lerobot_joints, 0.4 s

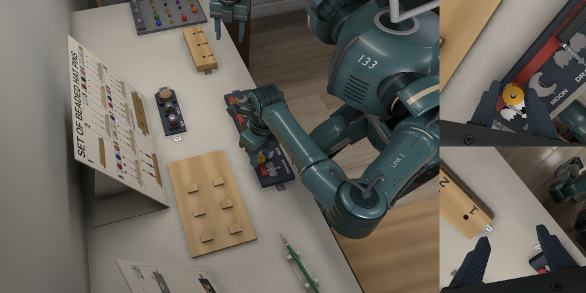R joints 130 74 -110 122 -71 100 -15, 347 -315 132, 1 0 -100, -89 46 -1, 60. L joints 95 35 -90 116 -85 91 -162, 382 98 45, 0 0 -100, -89 -46 0, 33. Torso joints 246. Base. Camera 612 661 843, -14 -61 -78, -97 25 -3
{"right_j1.pos": 129.6, "right_j2.pos": 73.8, "right_j3.pos": -109.9, "right_j4.pos": 122.3, "right_j5.pos": -71.5, "right_j6.pos": 99.6, "right_j7.pos": -14.7, "right_grip.pos": 55, "left_j1.pos": 95.2, "left_j2.pos": 35.3, "left_j3.pos": -89.6, "left_j4.pos": 116.1, "left_j5.pos": -84.9, "left_j6.pos": 90.9, "left_j7.pos": -162.0, "left_grip.pos": 30, "t1.pos": 246.1, "forward.pos": 0.0, "left.pos": 0.0, "turn_left.pos": 0.0}

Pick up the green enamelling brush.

{"right_j1.pos": 129.5, "right_j2.pos": 73.8, "right_j3.pos": -110.0, "right_j4.pos": 122.4, "right_j5.pos": -71.6, "right_j6.pos": 99.4, "right_j7.pos": -14.7, "right_grip.pos": 55, "left_j1.pos": 96.8, "left_j2.pos": 35.3, "left_j3.pos": -91.5, "left_j4.pos": 116.5, "left_j5.pos": -84.4, "left_j6.pos": 89.7, "left_j7.pos": -127.5, "left_grip.pos": 29, "t1.pos": 247.3, "forward.pos": 0.0, "left.pos": -0.1, "turn_left.pos": 0.0}
